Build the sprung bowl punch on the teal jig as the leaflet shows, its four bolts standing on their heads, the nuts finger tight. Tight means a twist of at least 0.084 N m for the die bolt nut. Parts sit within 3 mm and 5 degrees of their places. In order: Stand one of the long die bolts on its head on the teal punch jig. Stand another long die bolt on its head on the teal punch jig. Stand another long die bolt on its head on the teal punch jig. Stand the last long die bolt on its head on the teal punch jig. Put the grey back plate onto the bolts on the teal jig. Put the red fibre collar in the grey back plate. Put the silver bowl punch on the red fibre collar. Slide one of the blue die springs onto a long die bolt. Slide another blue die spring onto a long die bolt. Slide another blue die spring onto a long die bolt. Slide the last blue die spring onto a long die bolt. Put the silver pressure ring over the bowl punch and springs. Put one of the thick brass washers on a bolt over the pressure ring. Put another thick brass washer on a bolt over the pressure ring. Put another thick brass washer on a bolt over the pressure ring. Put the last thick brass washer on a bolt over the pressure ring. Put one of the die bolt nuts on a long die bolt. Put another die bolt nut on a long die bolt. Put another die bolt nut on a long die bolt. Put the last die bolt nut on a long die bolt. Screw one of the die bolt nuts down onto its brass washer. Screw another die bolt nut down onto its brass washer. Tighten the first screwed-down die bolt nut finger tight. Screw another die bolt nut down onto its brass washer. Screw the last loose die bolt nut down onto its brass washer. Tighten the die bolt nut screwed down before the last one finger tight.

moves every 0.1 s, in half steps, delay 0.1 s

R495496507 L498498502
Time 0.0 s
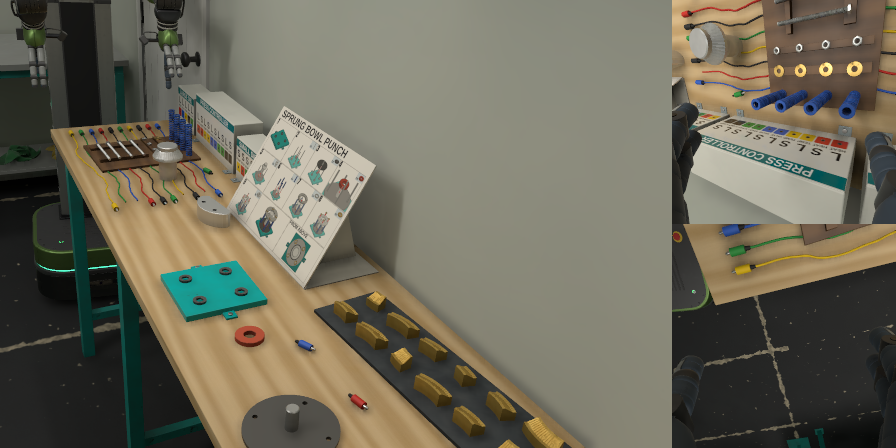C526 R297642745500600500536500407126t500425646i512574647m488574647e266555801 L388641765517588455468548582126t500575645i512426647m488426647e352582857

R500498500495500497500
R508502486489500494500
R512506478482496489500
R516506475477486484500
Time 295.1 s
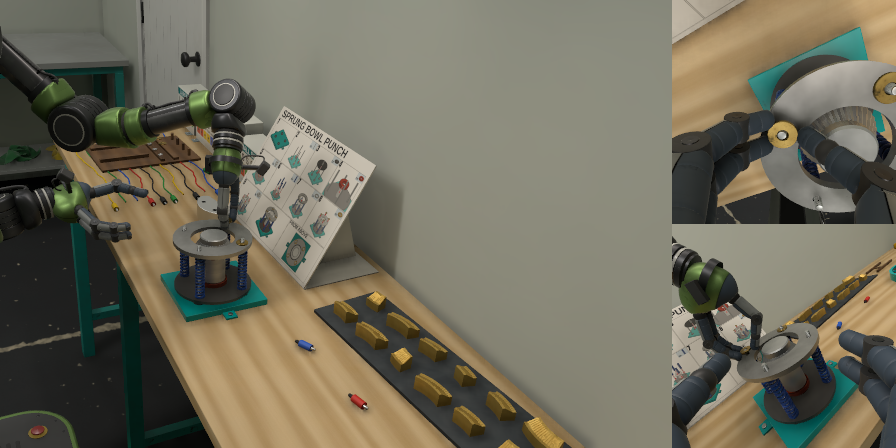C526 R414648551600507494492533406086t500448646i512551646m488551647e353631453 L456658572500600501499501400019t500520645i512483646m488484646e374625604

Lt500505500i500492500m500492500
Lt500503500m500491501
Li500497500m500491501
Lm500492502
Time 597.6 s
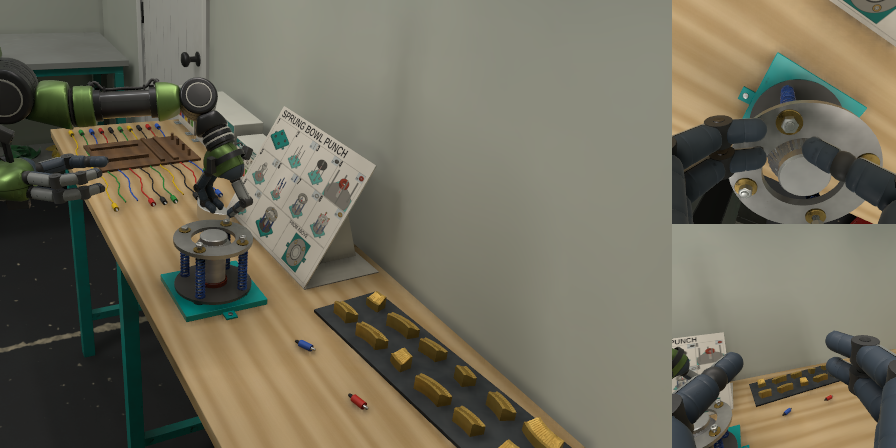C526 R417605495598493518518500402060t500461646i512538646m488538647e374580387 L453655575500600501581500442024t500521629i512480631m488481630e355597562

R512496524533524549500t500512500i500488500m500488500 L448488588
R515496526537528552500t500512500i500488500m500488500 L454496577
R515496526538530554500t500512500i500488500m500488500 L463498557
R515496526540530554500t500508500i500492500 L479498532
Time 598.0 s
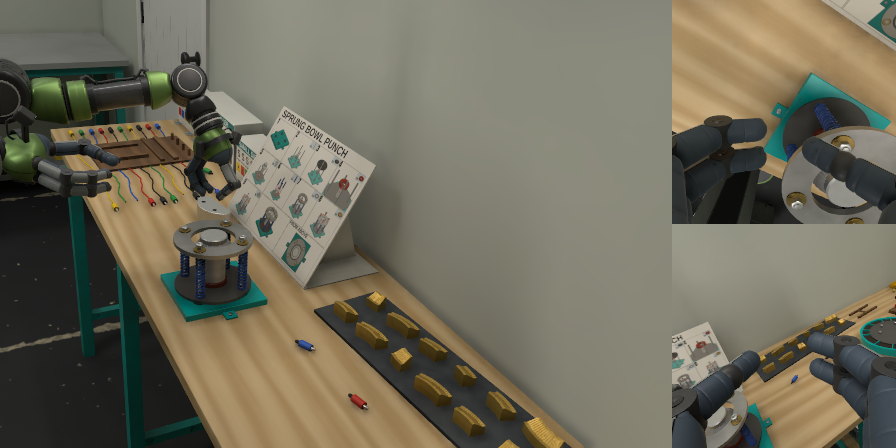C526 R420605499598521504499524403031t500476646i512524647m488524647e370587394 L446653589500600500581500441024t500521629i512480631m488481630e351599566

R516498524542530554500t500504499i500497499m500496499
R518500521543532551500t500503500i500497500m500497500
R520500523545532549500t500502500i500499500m500498500
R518500523545534547500t500505498i500496499m500496499
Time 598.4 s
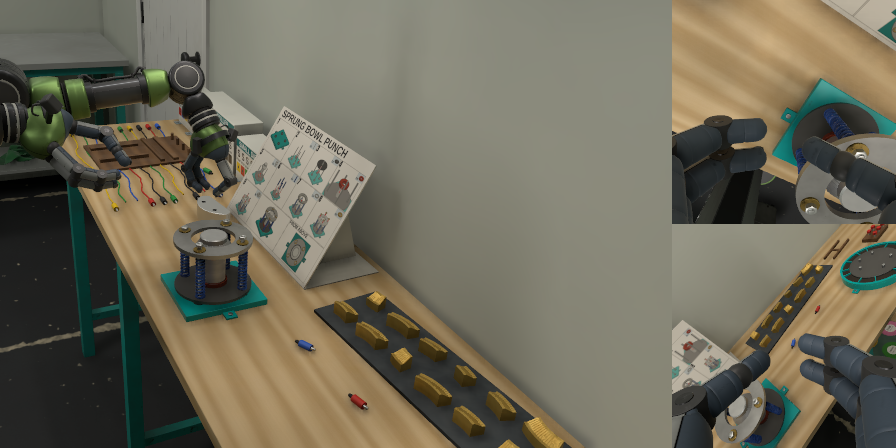C526 R423606503586550496471542414021t500481645i512519646m488519647e362595405 L445653590500600500581500441024t500521629i512480631m488481630e351599567

R518500523544534545500t500501500i500500501m500499500
R518500523546536545500t500503499i500498499m500497499
R520502523546538543500t500499501i500498500m500499500
R520504521548540541500t500501500m500498500
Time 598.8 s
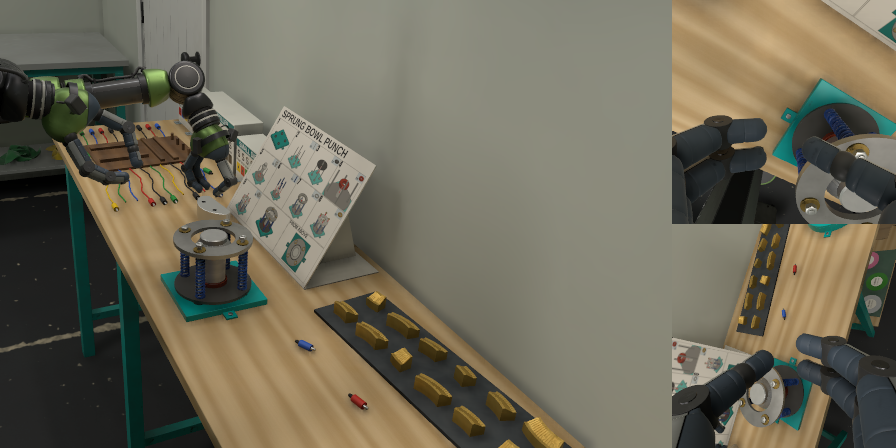C526 R427607507569573496442551437016t500484645i512517646m488517646e358601418 L445653590500600500581500441024t500521629i512480631m488481630e351599567

R520504521547540539500t500499501i500499501m500499501
R520506521547542539500t500502500i500499500m500499500
R520506521547542539500t500499500
R520508521547544537500
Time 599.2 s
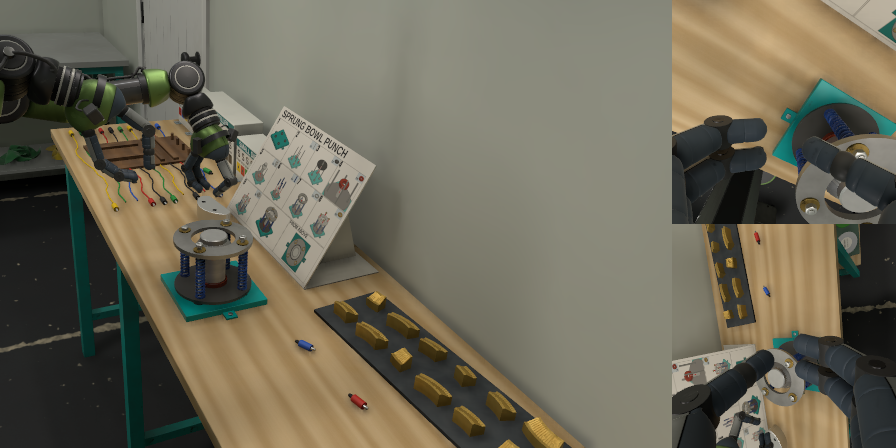C526 R430608511550587504418548468015t500484645i512516646m488515646e357605431 L445653590500600500581500441024t500521629i512480631m488481630e351599567

R520508519545546535500m500501500
R520508519544546533500
R518510519544548533500i500501500
R518510519544550531500
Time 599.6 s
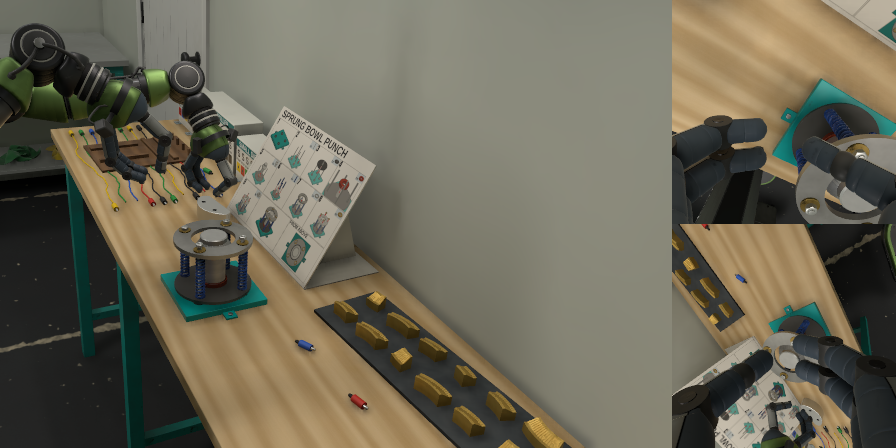C526 R433610515534592518406534504016t500483645i512516646m488516646e359607441 L445653590500600500581500441024t500521629i512480631m488481630e351599567

R518512519544550529500
R520512519544552529500
R520514519543554527500
R520514521541554527500
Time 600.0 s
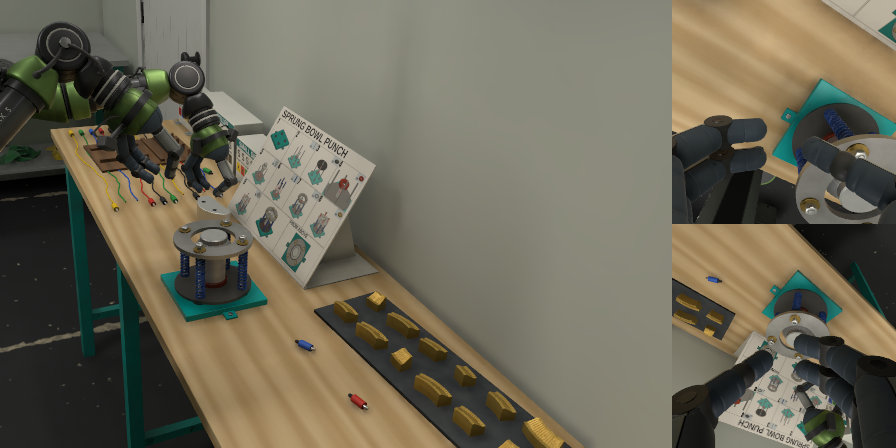C526 R437612519526591533409512539017t500483645i512516646m488516646e362608448 L445653590500600500581500441024t500521629i512480631m488481630e351599566

R518516521541556527500
R518514521539556526500
R516514520537554524500
R510510512525538516500
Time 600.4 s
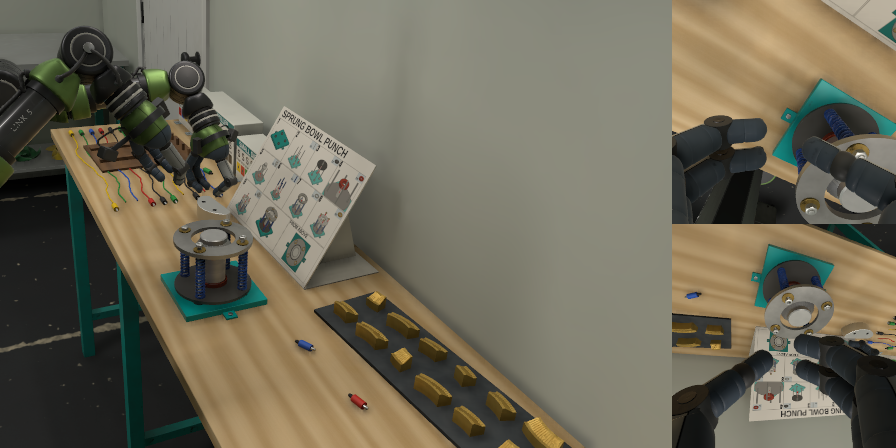C526 R440615523525585546426486566017t500483645i512516646m488516646e365608452 L445653590500600500581500441024t500521629i512480631m488481630e351599566

hold
hold
R498498498500502500500
hold
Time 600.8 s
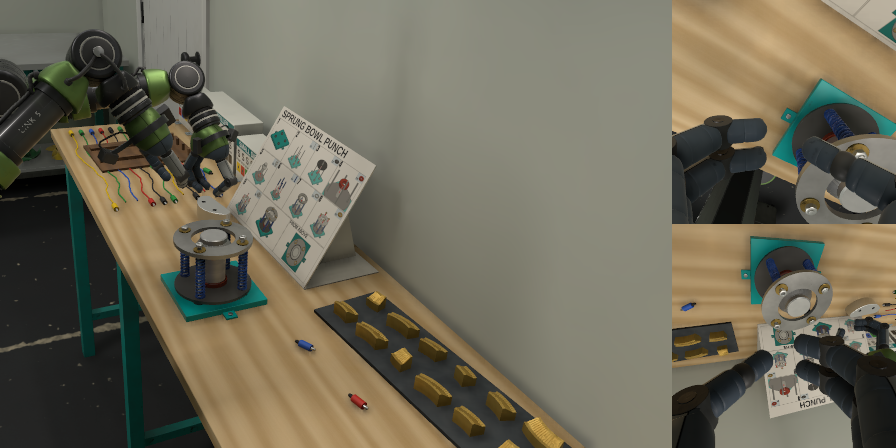C526 R441616524526584548433480572017t500483645i512516646m488516646e365608452 L445653590500600500581500441024t500521629i512480631m488481630e351599566

hold
R505506507512520508500
R511512514523540516500
R516518522532556523500
R518520523535560524500
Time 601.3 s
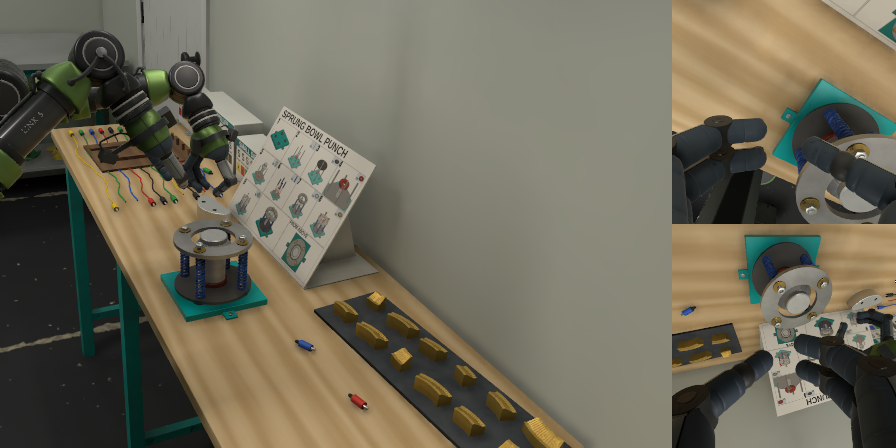C526 R442617525528581551445470578017t500483645i512516646m488516646e367608454 L445653590500600500581500441024t500521629i512480631m488481630e351599566

R518522523536560522500
R516520524538560520500
R516522522538560518500
R516522522538560518500
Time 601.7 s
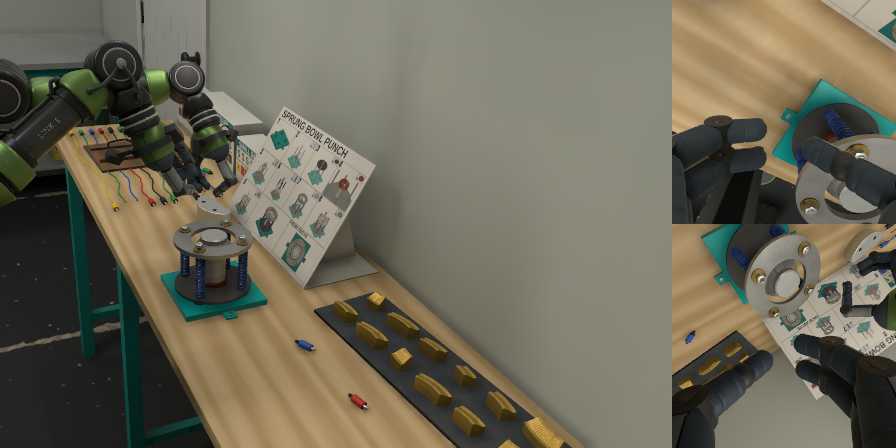C526 R446621530538574556480448583017t500483645i512516646m488516646e369608456 L445653590500600500581500441024t500521629i512480631m488481630e351599566

R518524523538562518500
R518524523538562520500
R517524526536562522500
R516524524533560525500
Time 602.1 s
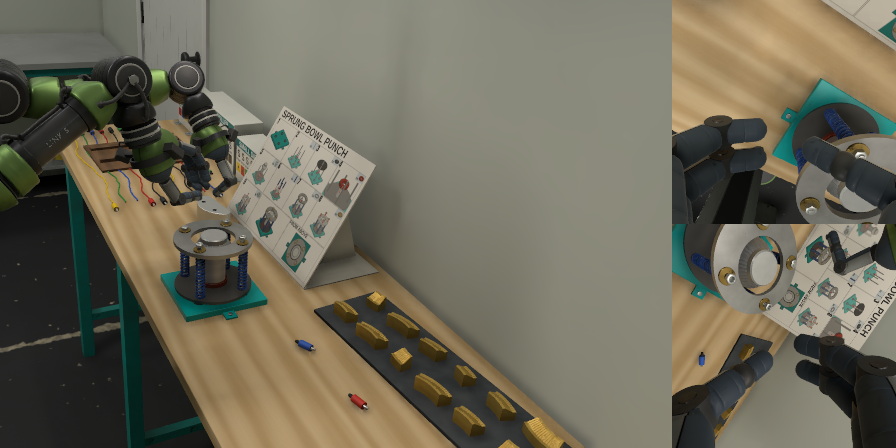C526 R449625534550566555515430570017t500483645i512516646m488516646e369608457 L445653590500600500581500441024t500521629i512480631m488481630e351599566

R516524524529560527500
R519524525528560532500
R519526525524562534500
R519524525523560537500
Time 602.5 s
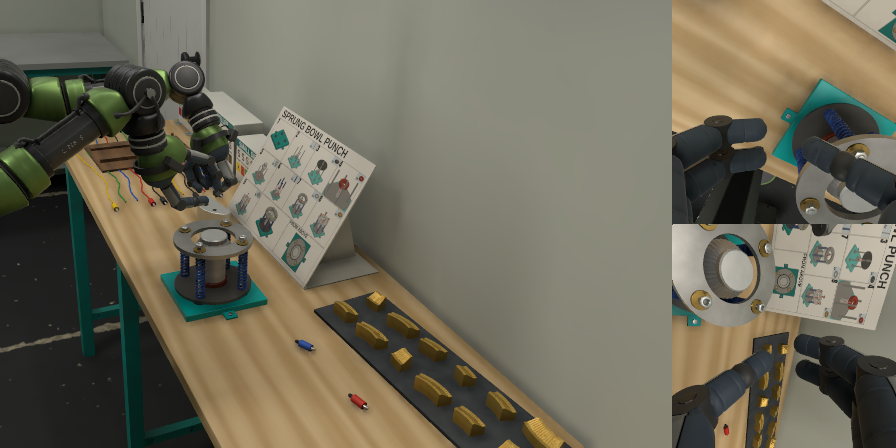C526 R453629538558566547548425546017t500483645i512516646m488516646e374608461 L445653590500600500581500441024t500521629i512480631m488481630e351599566

R518526523519560539500
R521524525515560540500
R521526525509560543500
R521526527508558545500
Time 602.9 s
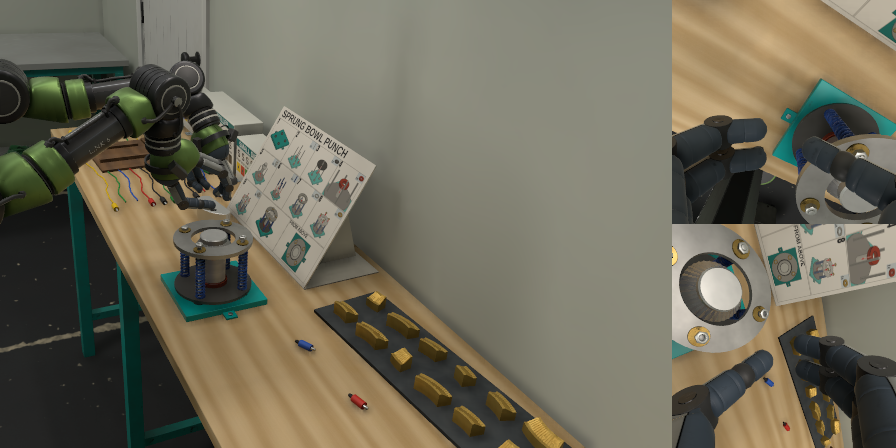C526 R456634542557575534575436515017t500483645i512516646m488516646e381606468 L445653590500600500581500441024t500521629i512480631m488481630e351599566

R523528527504556548500
R523530527502554548500
R525530526495552552500
R525532526491550552500
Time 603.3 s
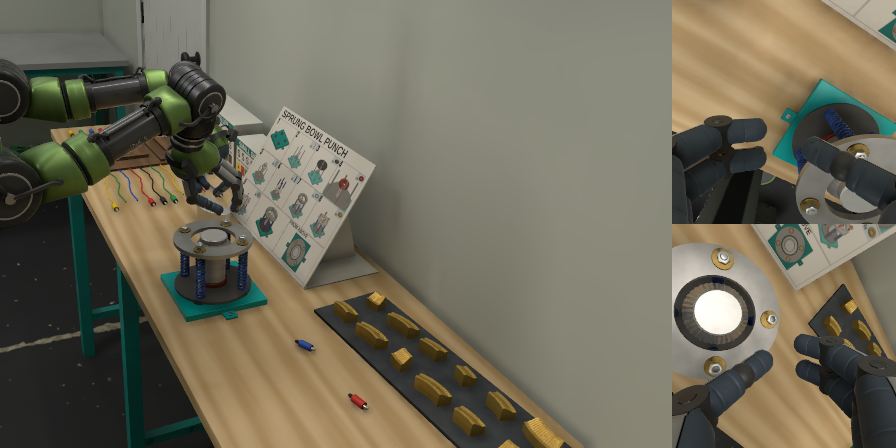C526 R460640547543589519590460486017t500483645i512516646m488516646e392602478 L445653590500600500581500441024t500521629i512480631m488481630e351599566

R525532528487546555500
R525534528487542553500
R522532525490538546500
R520530519492534538500
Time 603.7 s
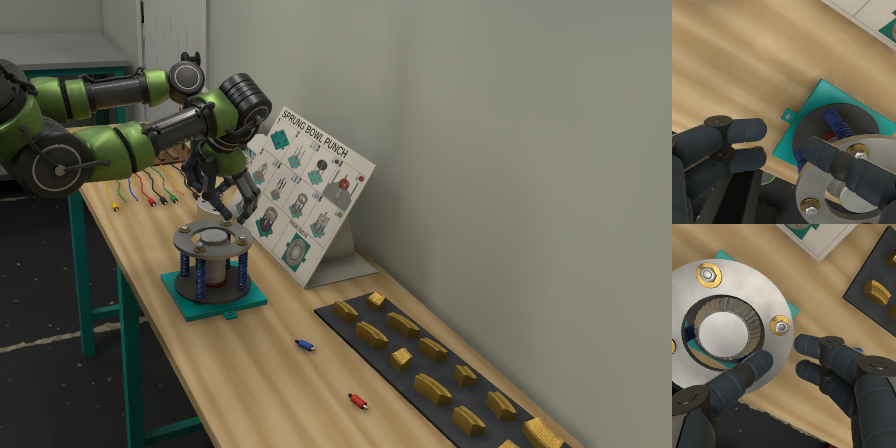C526 R464646552515599503592487463017t500483645i512516646m488516646e407592488 L445654590500600500581500441024t500521629i512480631m488481630e351599566

R512534512496526525500
R505538505498516514500
R500530500501508506500
hold
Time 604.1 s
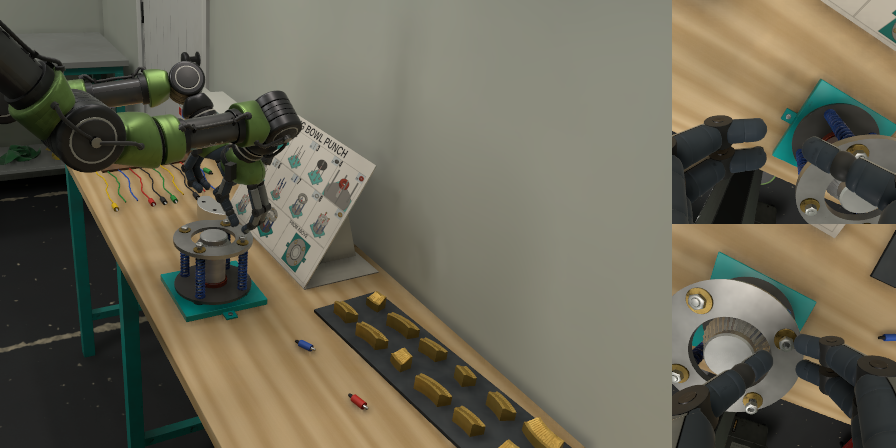C526 R466652554500600499587499450017t500483645i512516646m488516646e414586492 L445654590500600500581500441024t500521629i512480631m488481630e350599566

hold
hold
hold
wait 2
R499498496
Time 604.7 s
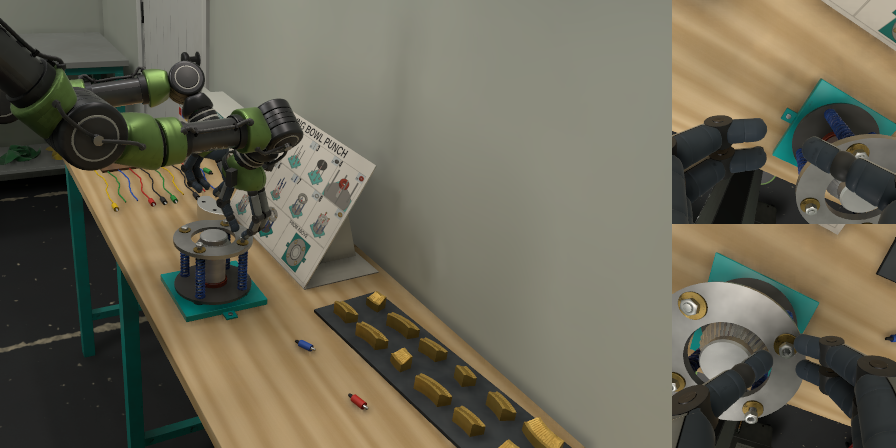C526 R467654554500600500586500449017t500483645i512516646m488516646e414586491 L445653590500600500581500441024t500521629i512480631m488481630e351599566

hold
hold
hold
hold
R482504501500458500500
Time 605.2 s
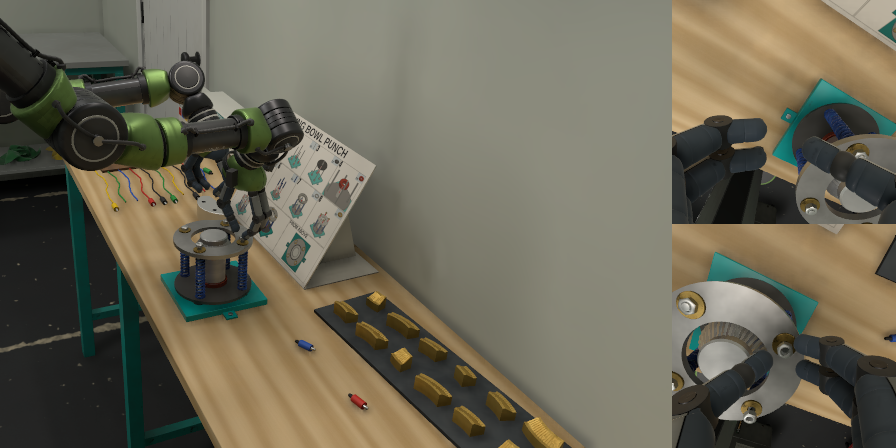C526 R467654554500600500586500449017t500483645i512516646m488516646e414586491 L445653590500600500581500441024t500521629i512480631m488481630e351599566

R470508501500430500500
R471510507500470500500
R486512513500546500500 L498498498
R498510514500606500500
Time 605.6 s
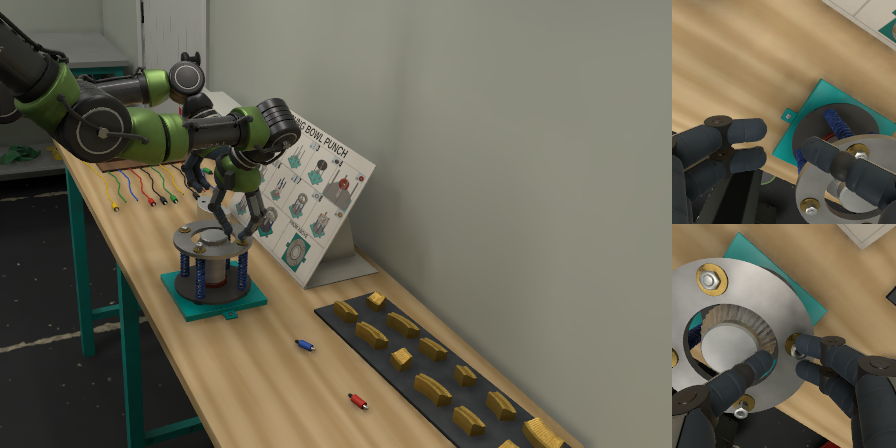C526 R464655555501600500593499463018t500483645i512517646m488517646e413586493 L445654591500600500581500441024t500521629i512480631m488481630e351599566

R504506511500632502500i500498500m500499500
R508504511500638502500i500499501
R510504508502640502500m500497500
R512504508502640502500i500501502
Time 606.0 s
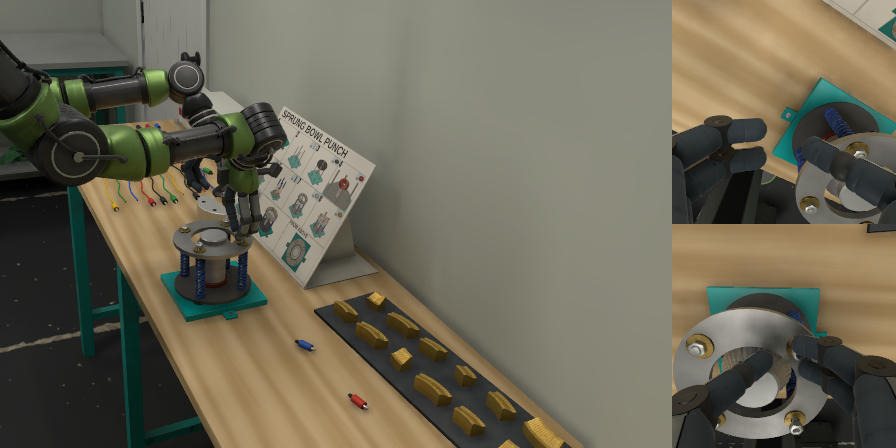C526 R466655557500600499541498409017t500483645i512513645m488518647e406593486 L445653590500600500581500441024t500521629i512480631m488481630e351599566

R513504504502640500500m500496500
R514500500502640500500i500504502
R514494498504624499500i500505502m500495499
R502490502504548499500i500506502m500495499
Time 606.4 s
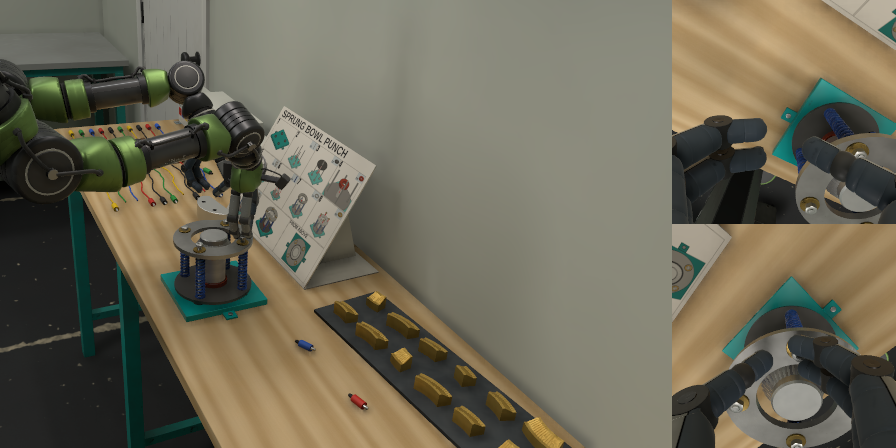C526 R468655557499600498463498407016t500483645i512512646m488518647e398598483 L445653590500600500581500441024t500521629i512480631m488481630e351599566

R492486503504462499500i500506502m500495499
R482490503502398500500i500505501
R480492499502372500500i500504501m500501500
R479496497502364500500m500503500
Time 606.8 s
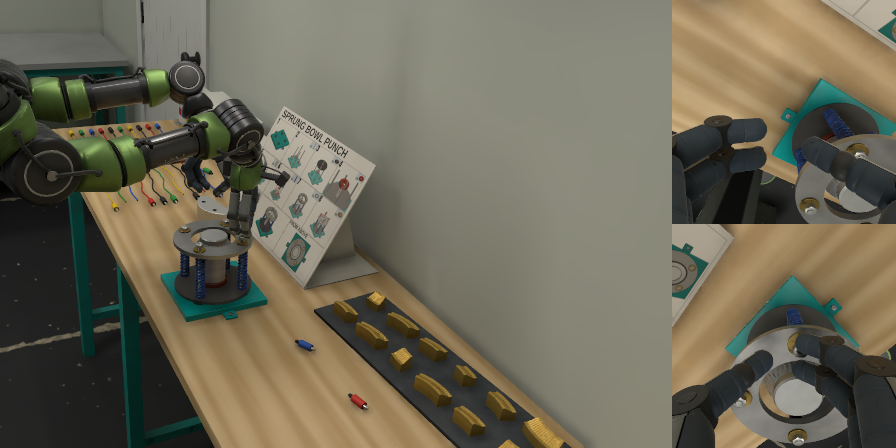C526 R467654557500600499499499400016t500483645i512519648m488513646e401597483 L445653590500600500581500441024t500521629i512480631m488481630e351599566

R479496496502362500500i500501500
R482496491502362500500i500498499
R484496489502362502500i500497499
R487502484500362502500i500495498
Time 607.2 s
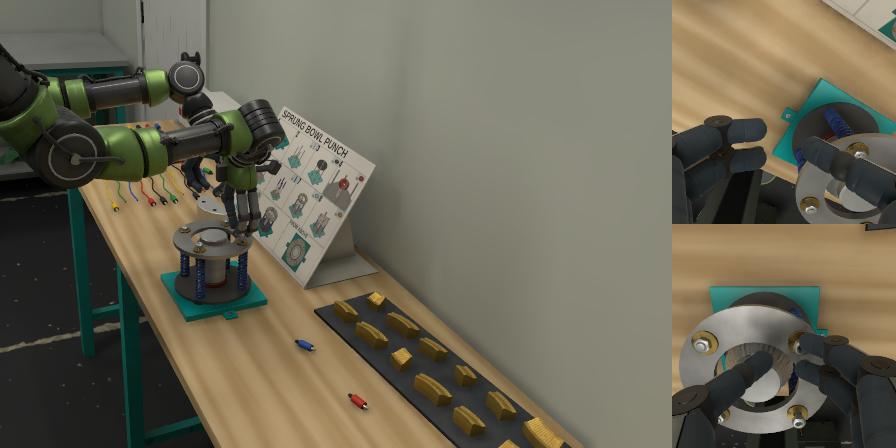C526 R464654556501600500572499431019t500483645i512521648m488516646e409590489 L445653590500600500581500441024t500521629i512480631m488481630e350599566

R489506486500378502500i500494498
R495510493498452500500
R499512504500540500500
R502512510500606500500i500495499
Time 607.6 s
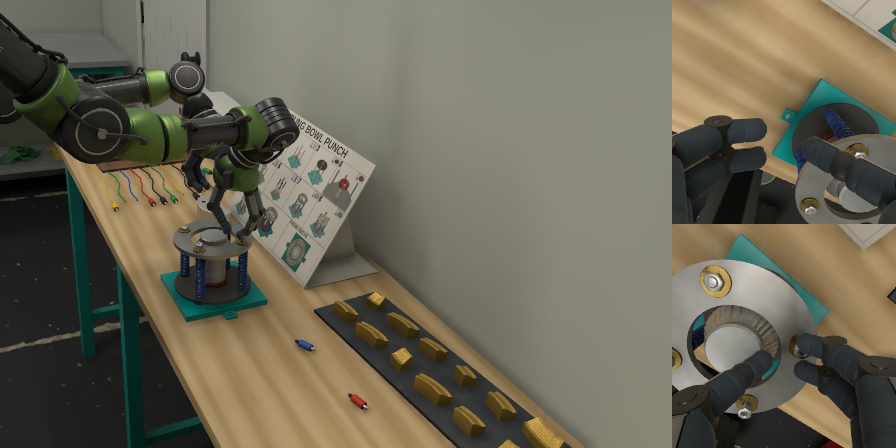C526 R463655555501600500593499463017t500483645i512518647m488515645e413586493 L445653590500600500581500441024t500521629i512480631m488481630e350599566

R506510513500632502500
R510508510500638502500m500502502
R512508510502640502500i500497500
R513506506502642500500i500499500
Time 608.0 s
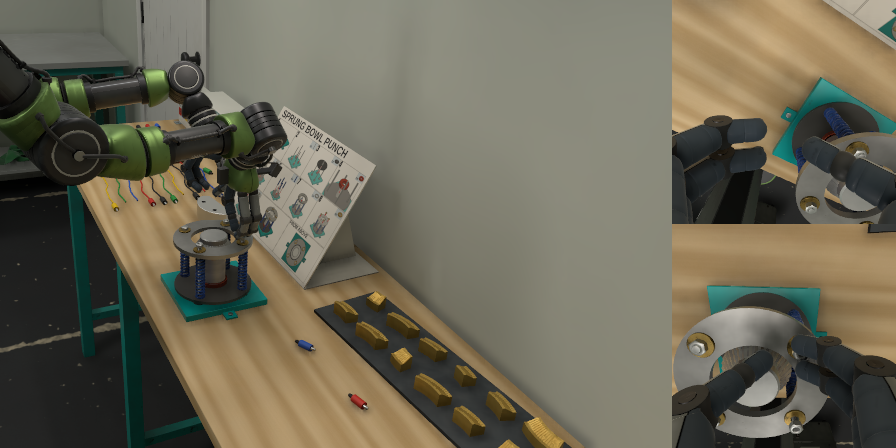C526 R465655557500600498541498409015t500483645i512513646m488516646e406593487 L445653590500600500581500441024t500521629i512480631m488481630e351599566

R515506504504642499500
R514502500504640499500i500501500
R514496498504626499500i500502501
R504490501504550499500i500503501
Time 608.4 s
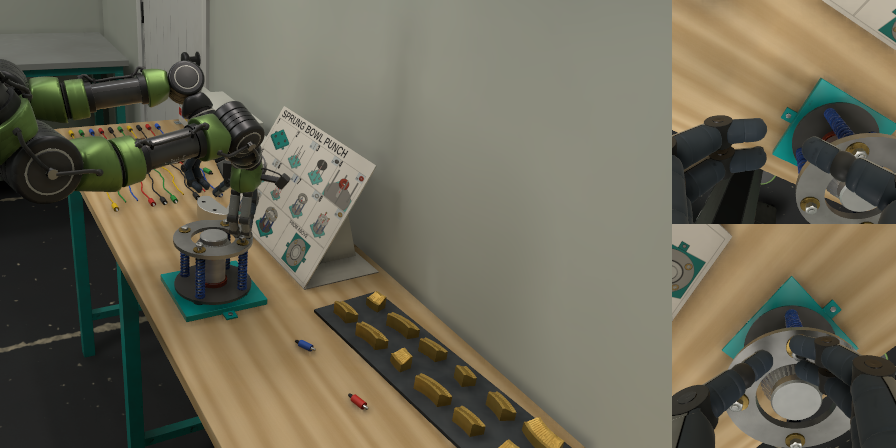C526 R468655557499600498464498407015t500483645i512513646m488516646e398598483 L445653590500600500581500441024t500521629i512480631m488481630e351599566

R492488503504464499500i500503501
R482488503504398497500i500503501m500501501
R480492501502372500500m500499500
R479494497502364500500i500501500m500499499
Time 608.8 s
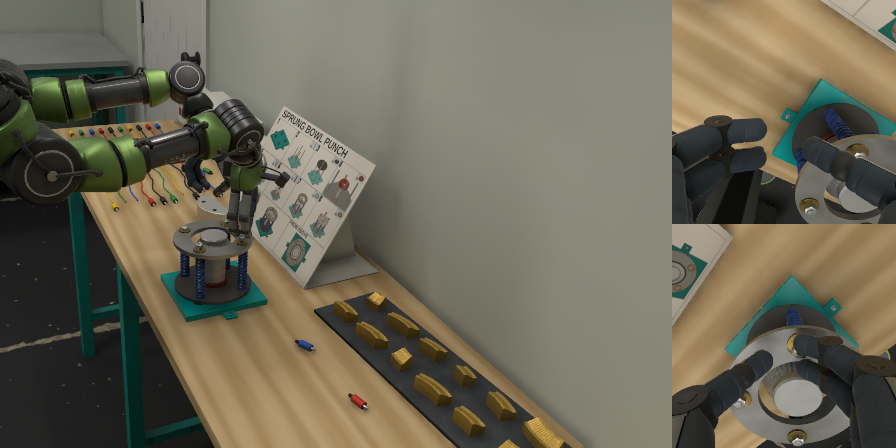C526 R467654557500600499499499400017t500483645i512517647m488517648e401597483 L445653590500600500581500441024t500521629i512480631m488481630e351599566

R479496496502362500500
R480496491502362500500
R484498489502364502500i500497499
R487502486500364502500
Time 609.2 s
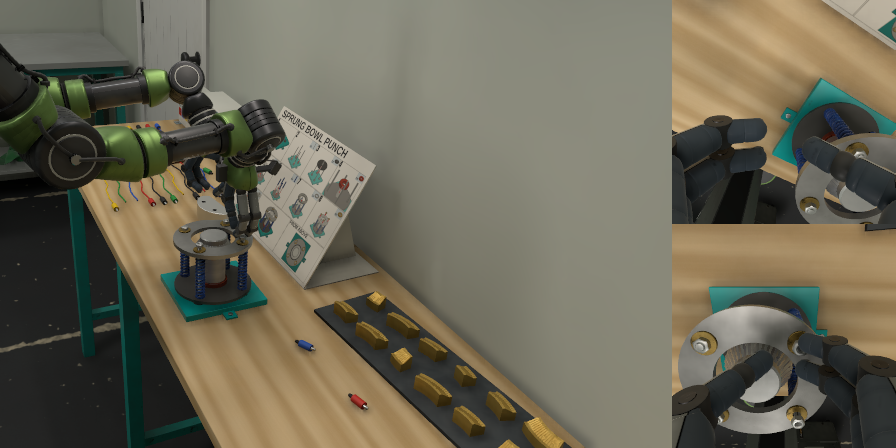C526 R464654556501600500572499431019t500483645i512521648m488516647e409590489 L445653590500600500581500441024t500521629i512480631m488481630e350599566

R489506486500378502500i500494498
R493510493500452502500
R498512502500538502500
R504512510498604500500i500495499
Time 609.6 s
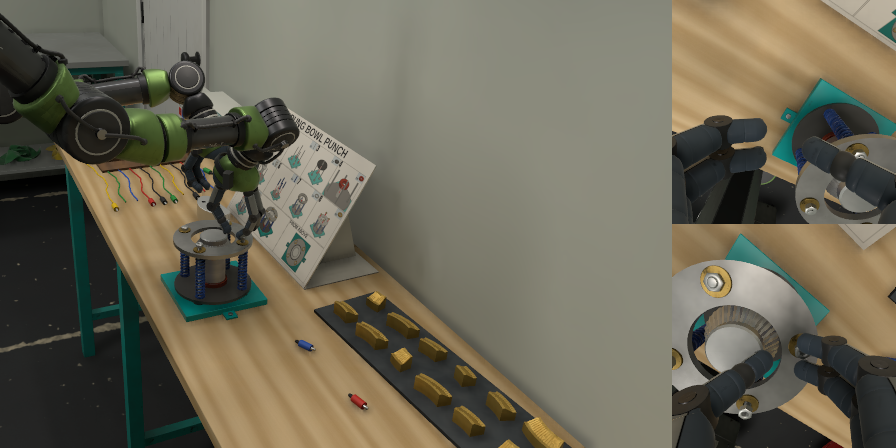C526 R463655555500600500593500463017t500483645i512518647m488515646e413586493 L445653590500600500581500441024t500521629i512480631m488481630e350599566

R506510513498632500500m500502501
R508508513500640502500i500496499
R512508510502642502500
R513506506502640500500i500499500m500501501
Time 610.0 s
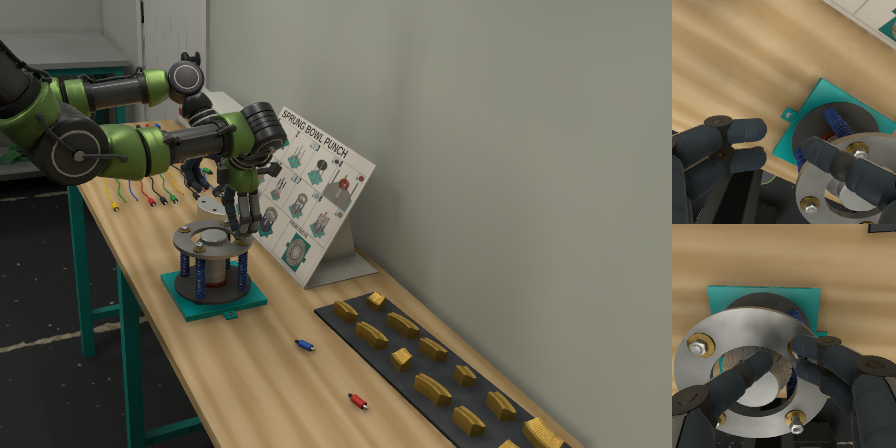C526 R465655557500600499541499409016t500483645i512514646m488516646e406593487 L445653590500600500581500441024t500521629i512480631m488481630e351599566

R515506504502640500500
R514502500502640500500i500501501m500501502
R514496498504626499500
R504490499504552497500i500502501
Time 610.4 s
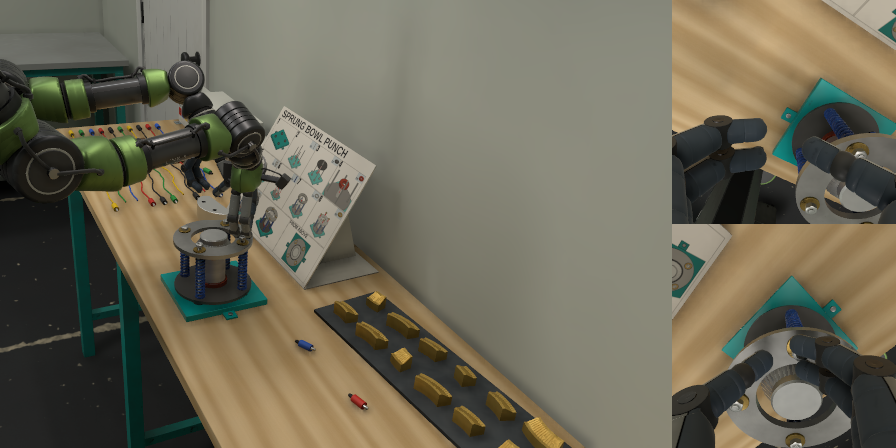C526 R468655557499600498464498407015t500483645i512513646m488516647e399598483 L445653590500600500581500441024t500521629i512480631m488481630e351599566

R492488503504464497500i500502501
R484488503504398497500i500502501
R480492501504372499500m500500499
R479494497502364500500i500501500m500499499
